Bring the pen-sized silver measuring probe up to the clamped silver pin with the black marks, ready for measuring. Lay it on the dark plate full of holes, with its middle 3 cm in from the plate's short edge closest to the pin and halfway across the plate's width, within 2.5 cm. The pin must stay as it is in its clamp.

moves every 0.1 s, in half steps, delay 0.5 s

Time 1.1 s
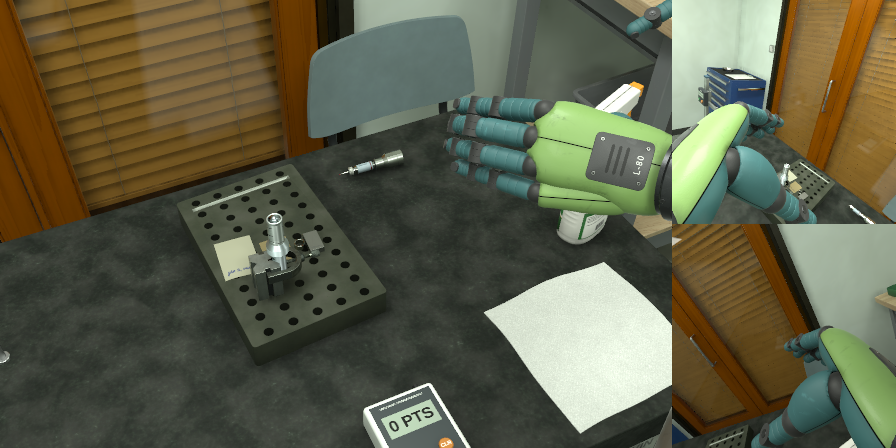C544 R577602444407536509501479598096t515488623i521606624m504606625r487607622l472604602e649669436 L537597377475554581593536505096t515512623i521394624m504394625r487393622l472396602e541632277

hold
Lt507496501i500497499m500499500
Lt537474501i501491496m500491499r500496499
Lt558443487i503475486m500478495r499487495l497496497
Lt550418467i505470479m500461483r497472485l494491493
Lt510412453i505472478m500465479r496469480l490484486
Lt485439464i503484485r496479484l491484485
Lt480469481m500491491r498489489l494489489
Lt488490494i500497496r499496495l497495494
Lt493495499l498497496
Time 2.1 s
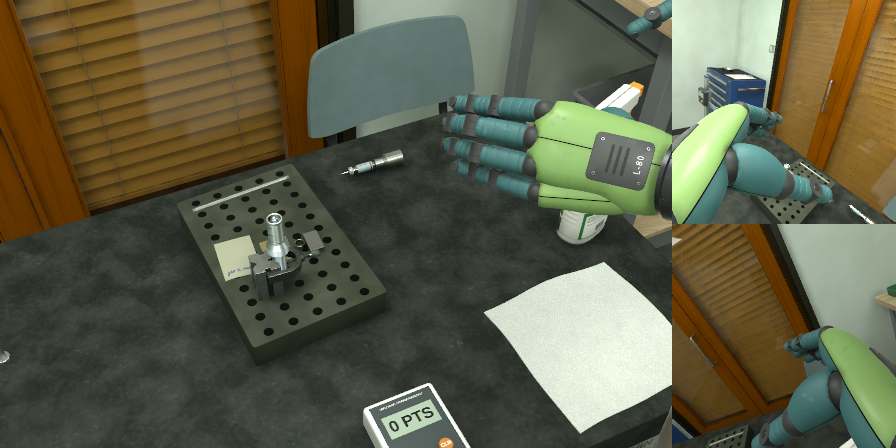C544 R577602444407536509501479598096t515488623i521606624m504606625r487607622l472604602e649669436 L537597377475554581593536505089t552488624i522385620m504383624r487388620l471395602e541632277

L496508508498502502500l499497496
L493518522494506504500i500500499l499497497
L488530539490510505500t499499499
L485542551486512507500i500499499l500498498
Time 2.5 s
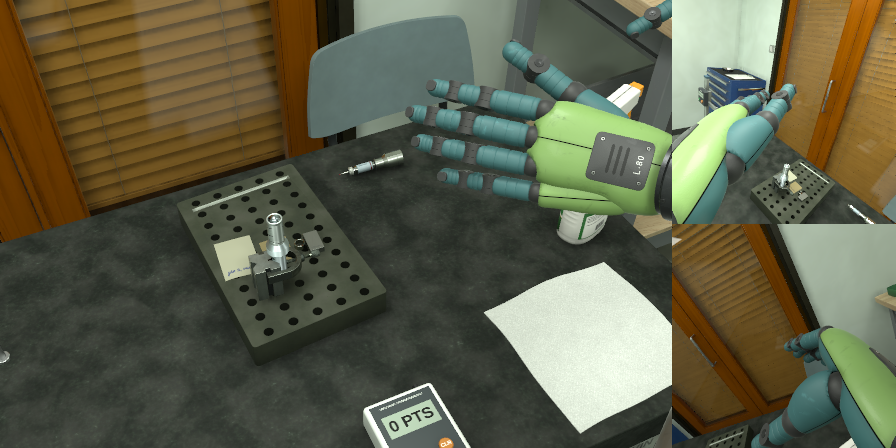C544 R577602444407536509501479598096t515488623i521606624m504606625r487607622l472604602e649669436 L537597377475554581593536505033t563401577i527358599m504348603r483358600l462380589e541632277

L481550561483516511500i500499499l500500499
L480556571479520513500i501496495l500501501
L478562577477522513500
L478564579477522513500l500501501e496500532
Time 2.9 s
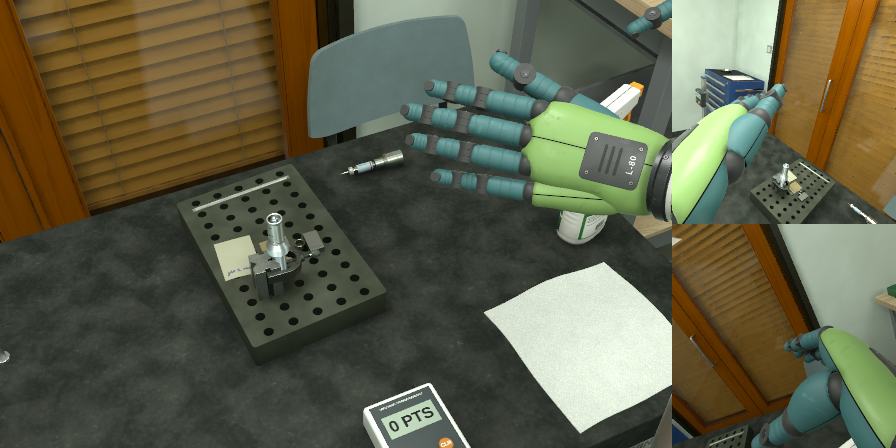C544 R577602444407536509501479598096t515488623i521606624m504606625r487607622l472604602e649669436 L536599379476555580593538502029t556397576i526360601m504347602r483355597l460377586e542632278

L478562575477522513500
L480562573477524513500l500498497
L482562575477524513500
L484562573477522515500
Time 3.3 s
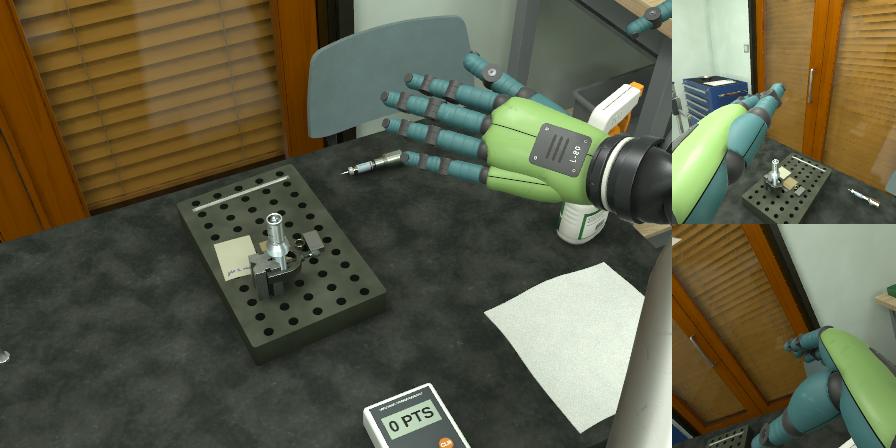C544 R577602444407536509501479598096t515488623i521606624m504606625r487607622l472604602e649669436 L532610392481564575589543486028t556396575i526359601m504347602r483355597l460378587e542635282

L484564575477522515500
L486562573477522513500e495484556
L486566575477522513500e497480562
L488566575477522515500
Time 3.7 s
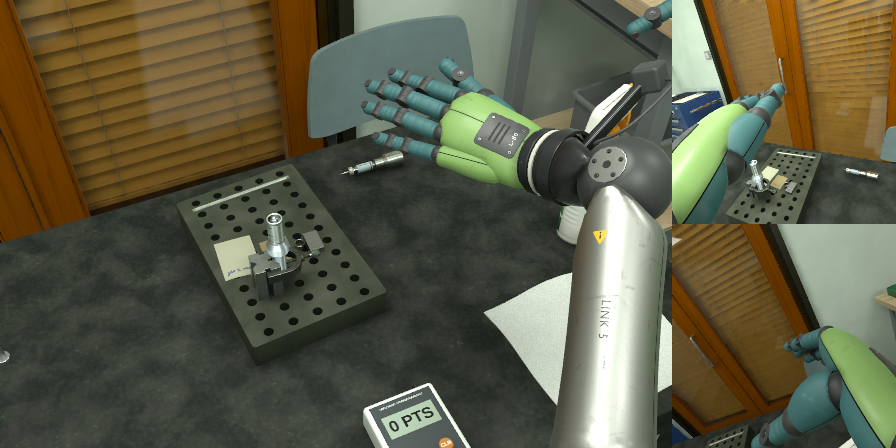C544 R577602444407536509501479598096t515488623i521606624m504606625r487607622l472604602e649669436 L527624409486575564580547462028t556396575i527359600m504347602r483355597l461380589e541635290

L490570575477522513500
L492570575479522513500
L494574576481520513500
L498574572483516511500
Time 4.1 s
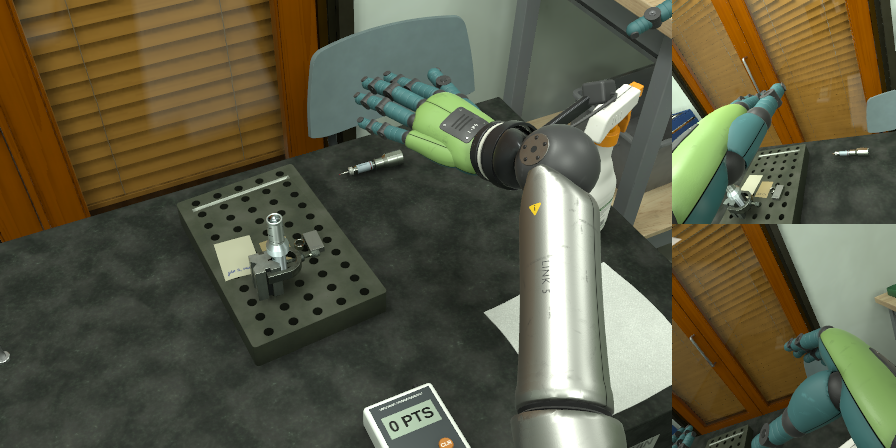C544 R576602444407536509501479598096t515488623i521606624m504606625r487607622l472604602e649669436 L524638425488585552566546441028t556396575i527359600m504347602r483355597l461380589e540633302

L502578570488510507500
L505580568e542514576
L511580560
L515578553
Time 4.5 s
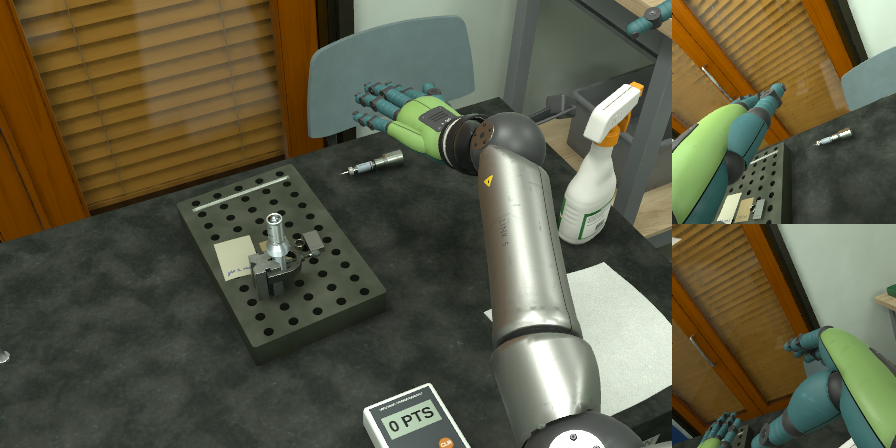C544 R577602444407536509501479598096t515488623i521606624m504606625r487607622l472604602e649669436 L521654441486592538550539423028t556396575i527359600m504347602r483355597l461380589e541630318

L520574543e547518556
L520566533e540508548
L513556525e538508542
L509550522500500500500
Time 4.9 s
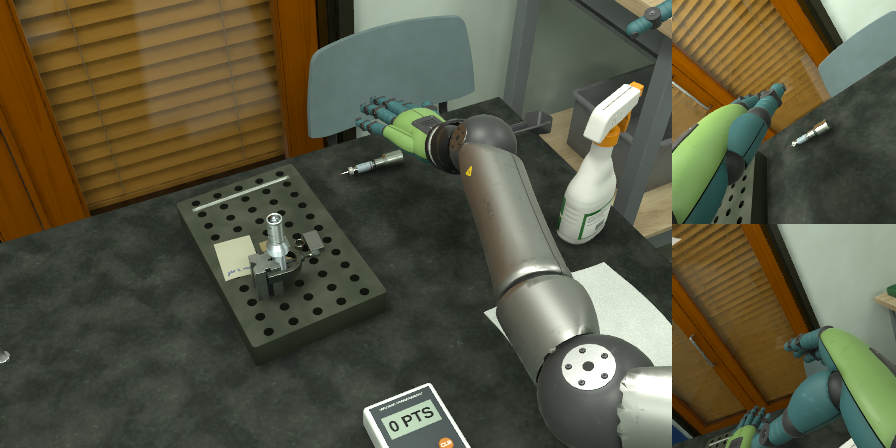C544 R577602444407536509501479598096t515488623i521606624m504606625r487607622l472604602e649669436 L521671456485594530542534416028t556396575i527359600m504347602r483355597l461380589e549631335

L505540520
L499528516
L497516510
L496506504
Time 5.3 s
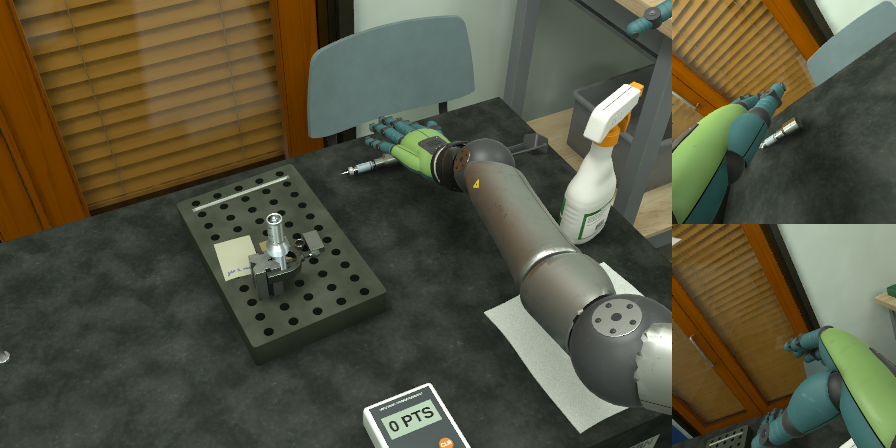C544 R577602444407536509501479598096t515488623i521606624m504606625r487607622l472604602e649669436 L525687465484594530542534416028t556396575i527359600m504347602r483355597l461380589e559634348

hold
hold
hold
L502502500
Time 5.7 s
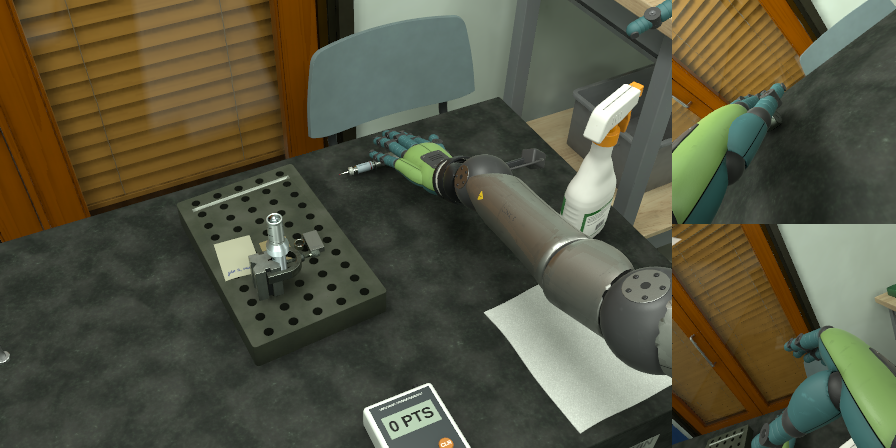C544 R577602444407536509501479598096t515488623i521606624m504606625r487607622l472604602e649669436 L526696469485594530542534416028t556396575i527359600m504347602r483355597l461380589e568635357

L502508500
L502512500500502502500
L502512500
L500512500
L500510500
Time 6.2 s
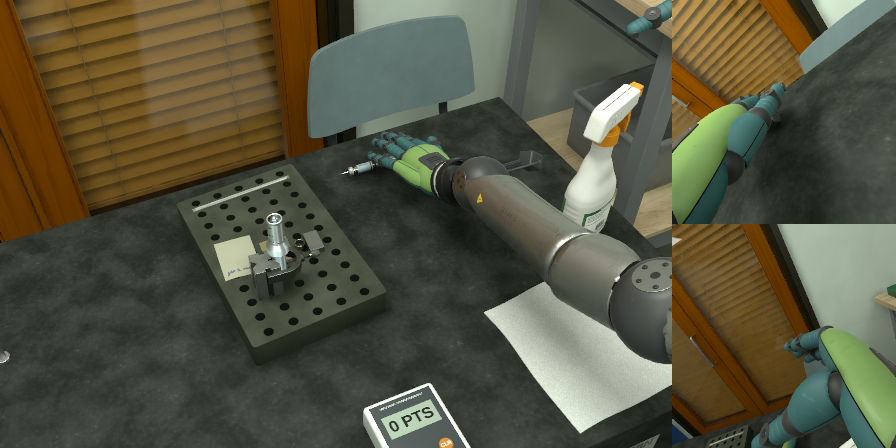C544 R577602444407536509501479598096t515488623i521606624m504606625r487607622l472604602e649669436 L525697470484594531542534416028t556396575i527359600m504347602r483355597l461380589e569635358

L502510500
L500512500
L500512500
L502510500
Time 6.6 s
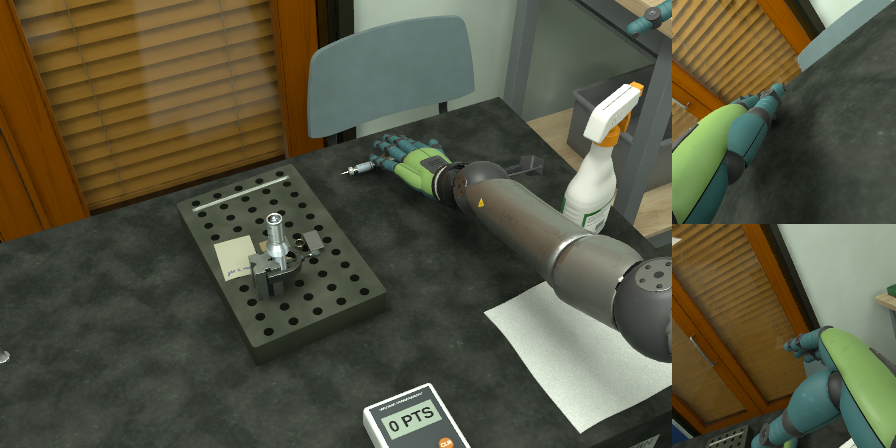C544 R577602444407536509501479598096t515488623i521606624m504606625r487607622l472604602e649669436 L526699470484594531541535416028t556396575i527359600m504347602r483355597l461380589e571636359

L498508500e521498515
L500506500e523494519
Le517496511
Lm501501501
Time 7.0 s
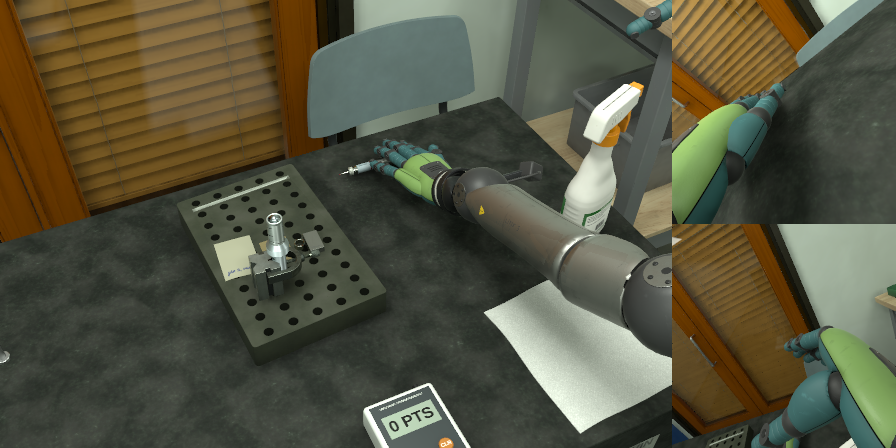C544 R576602444407536509501479598096t515488623i521606624m504606625r487607622l472604602e649669436 L526701470484594531541535416028t556396575i527359600m504347602r483355597l461380589e574636361

L500500500
hold
Lm501501502
hold
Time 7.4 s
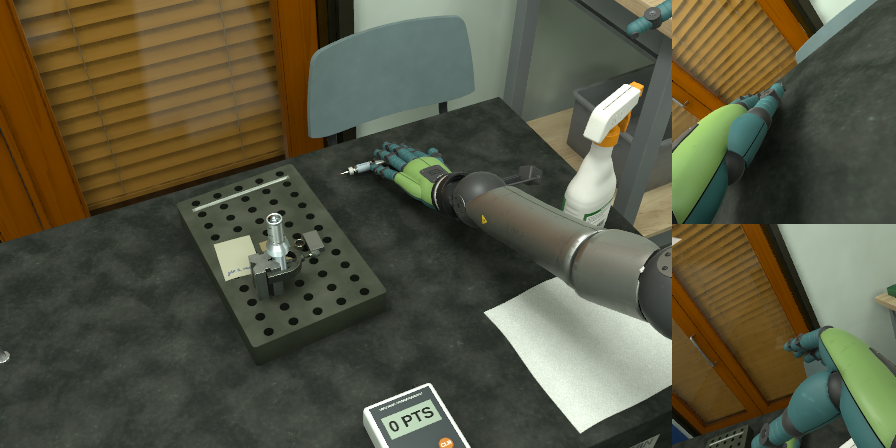C544 R577602444407536509501479598096t515488623i521606624m504606625r487607622l472604602e649669436 L526703470484594531541535416029t556396575i527359600m504346601r482355597l461380589e578636364

Lm500502502
Lm500503503
L500498498e483504487
L502500492e456510464
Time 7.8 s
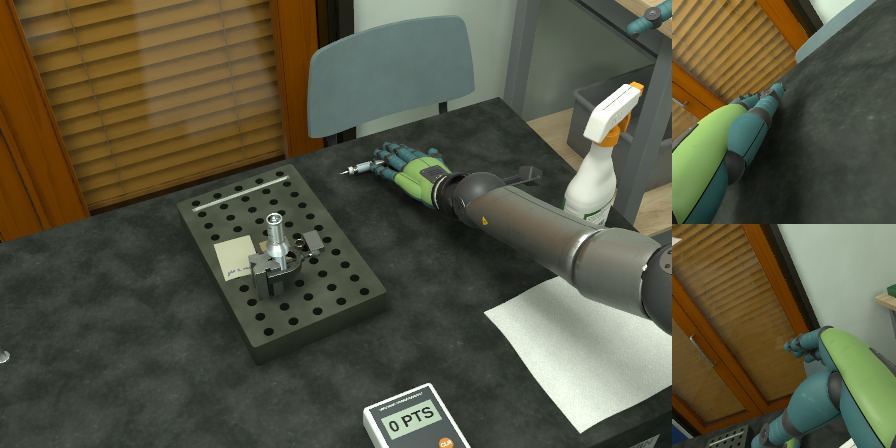C544 R577602444407536509501479598096t515488623i521606624m504606625r487607622l472604602e649669436 L526703470484594531541535416029t556396575i527359600m504346601r483355597l461380589e578636364

L507506480
L510504467m499501501
L512500461
L512498461
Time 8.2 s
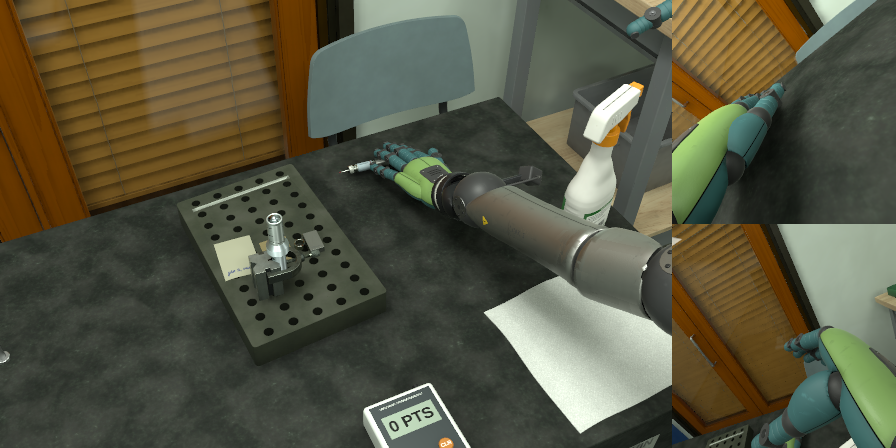C544 R577602444407536509501479598096t515488623i521606624m504606625r487607622l472604602e649669436 L526703470484594531541535416028t556396575i527359600m505347602r483355597l461380589e578636364

L510498467r500502502
L509502476m500503504r500501501
L505500484500500498500m500504505
L502492492r500499500
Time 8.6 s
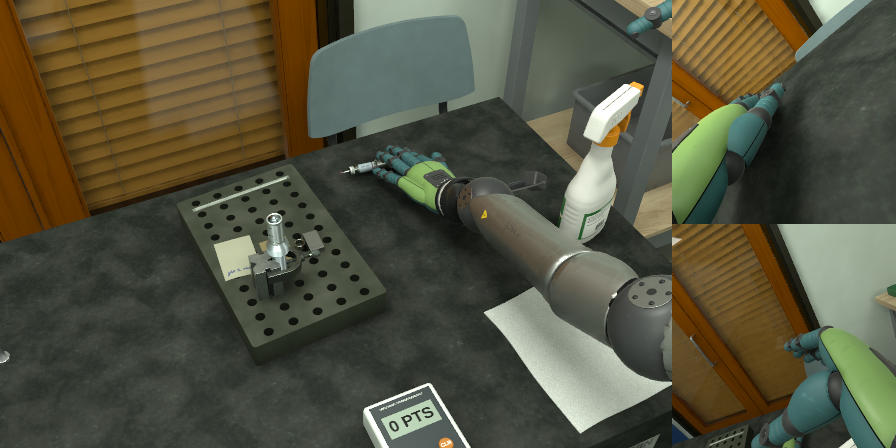C544 R577602444407536509501479598096t515488623i521606624m504606625r487607622l472604602e649669436 L527703466483594531540535416029t556396575i527359600m505346601r482354595l461380589e567639354

L500486500m501505506
L500482506
L498484506r500500499
Lm500499499r500499498
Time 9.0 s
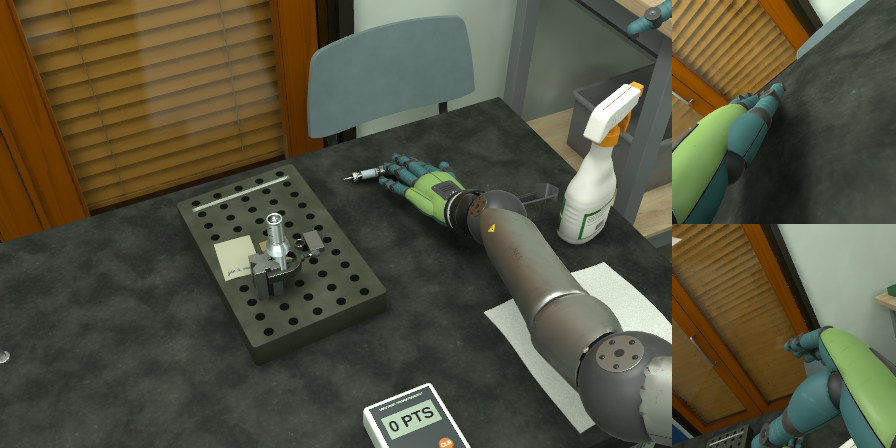C544 R577602444407536509501479598096t515488623i521606624m504606625r487607622l472604602e649669436 L529702460483593531540536416029t556396575i527359600m504344599r482356598l461380588e560643343

L500498502m500498497r500500499
Lm500497497
Lr500501501
L496502508
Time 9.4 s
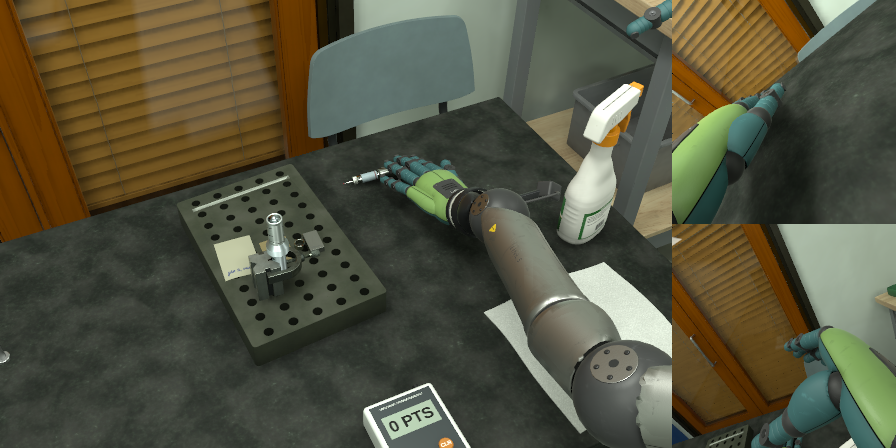C544 R577602444407536509501479598096t515488623i521606624m504606625r487607622l472604602e649669436 L529699459484593532541536416027t556396575i527359600m504349605r482355597l461380588e558642341

L489504529m500500499
L486508541498500498500m500499498
L484516541m500500499
L487522529500498500500
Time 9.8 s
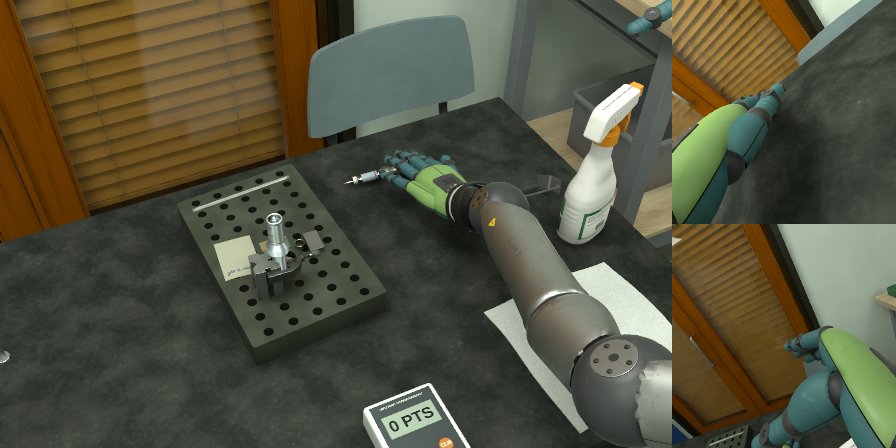C544 R577602444407536509501479598096t515488623i521606624m504606625r487607622l472604602e649669436 L529698460484594531541535416028t556396575i527359600m505347603r482355597l461379588e558641342

L493520516m500501501
L496516504
L500508492e485498489
L507510474l499498497e446502453
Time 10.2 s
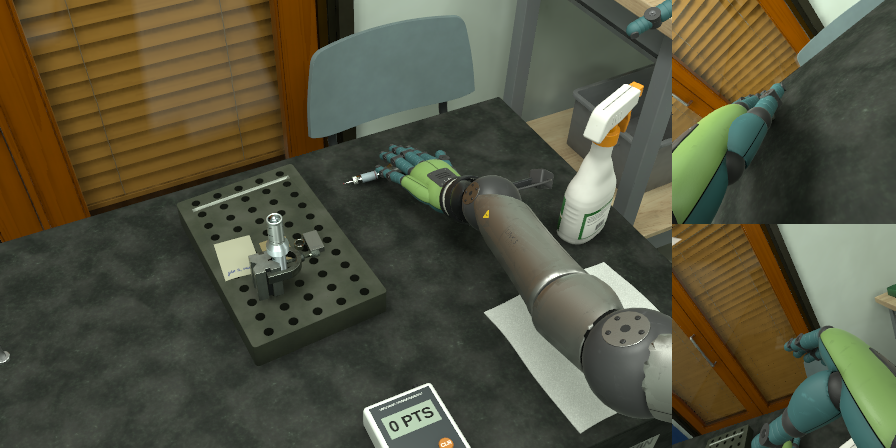C544 R577602444407536509501479598096t515488623i521606624m504606625r487607622l472604602e649669436 L527699465485594531541534415029t556396575i527359600m505346602r482355597l461379588e563639350

L512510455l499498497
L517504447
L519496441m500501501r500501501l500501500
L517494443i499497496r500501502
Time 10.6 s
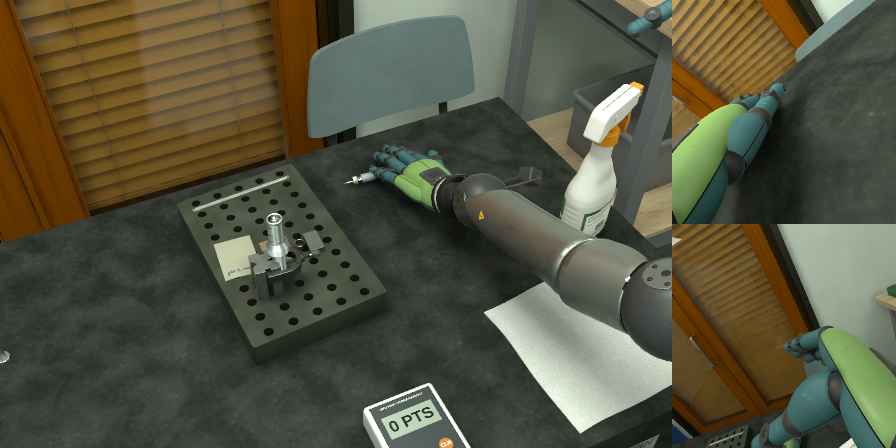C544 R577602444407536509501479598096t515488623i521606624m504606625r487607622l472604602e649669436 L526703469484594531542534416028t556396575i527359600m505347601r482355597l461379588e573637360

L515494447m500501502l500498497
L514496459i500498497m500502502e474502453
L510498469i500498497
L507494482m500502503l499497496
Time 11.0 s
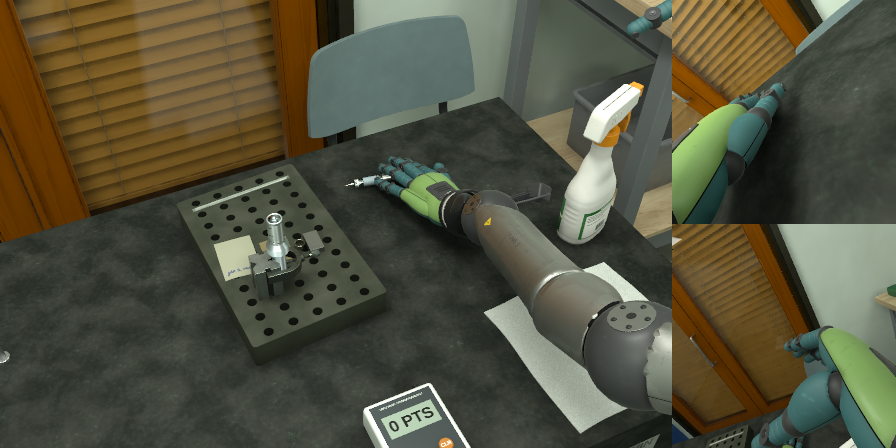C544 R577602444407536509501479598096t515488623i521606624m504606625r487607622l472604602e649669436 L528704461484594531541535416029t556396575i527359600m505346600r482354596l460379587e560639347

L502486492m500502503
L500468502496500498500
L497450510490500497500m500501500
L495436516484500495500m500499498
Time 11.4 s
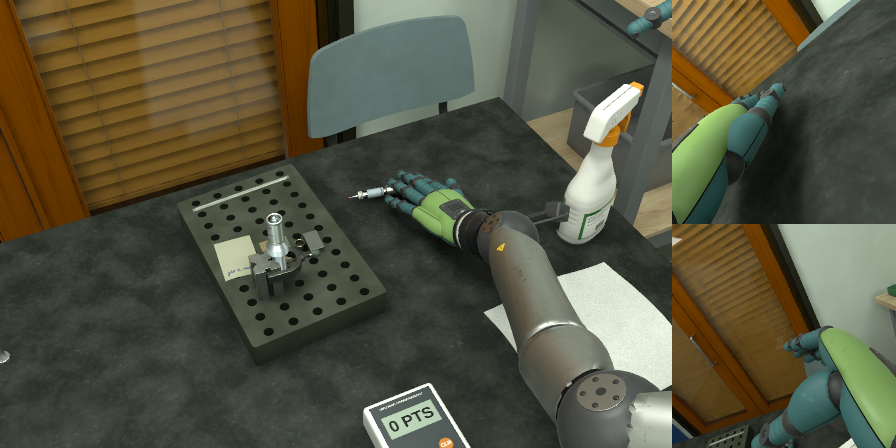C544 R577602444407536509501479598096t515488623i521606624m504606625r487607622l472604602e649669436 L531702450484594531542535416029t556396575i526359600m504346601r482354597l461380589e553642332

L493432520482500495500
L495442516484500495500e494438532
L498470508e497464518
hold
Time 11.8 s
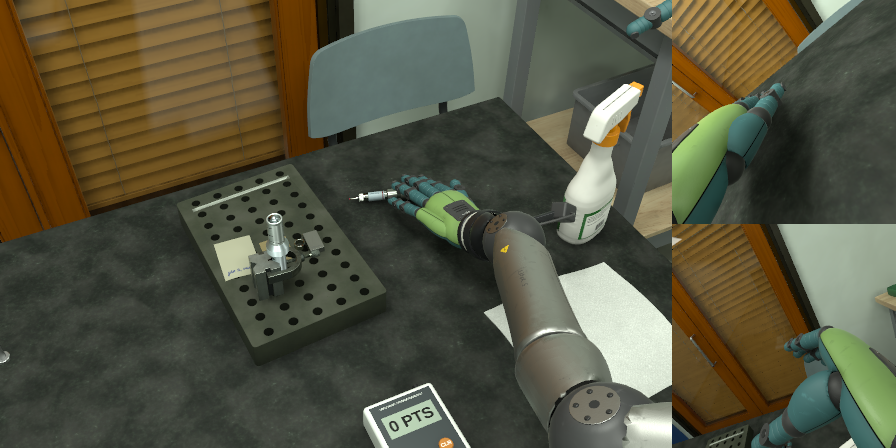C544 R577602444407536509501479598096t515488623i521606624m504606625r487607622l472604602e649669436 L532699448484594530542534416028t556396575i526359601m504348604r482355598l461379588e550640330

hold
hold
Lt508506503i498501501m500505506r500501501
Lt522529518i495512511m499540523r501519515l500504503
